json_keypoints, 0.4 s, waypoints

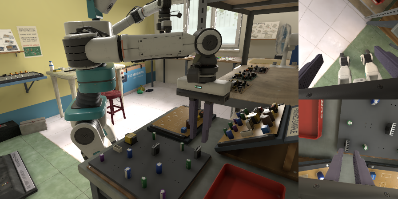R 377 -609 937, 0 0 -100, -66 75 1, 25. L 439 39 1119, 0 0 -100, 0 -100 0, 128. Base. Camera 170 -1041 1217, 14 93 -34, 99 -16 -4
{"right": {"points": [377.2, -609.9, 1057.4, 391.7, -626.0, 937.3, 362.2, -592.6, 937.5]}, "left": {"points": [438.3, 39.1, 1238.8, 438.6, -35.1, 1118.9, 438.6, 112.9, 1118.6]}, "base": [0.0, 0.0, 0.000]}

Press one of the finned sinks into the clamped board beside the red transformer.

{"right": {"points": [371.7, -622.6, 1043.5, 386.0, -639.6, 923.5, 356.4, -606.1, 923.5]}, "left": {"points": [438.5, 39.1, 1238.6, 438.8, -35.0, 1118.7, 438.7, 113.0, 1118.6]}}
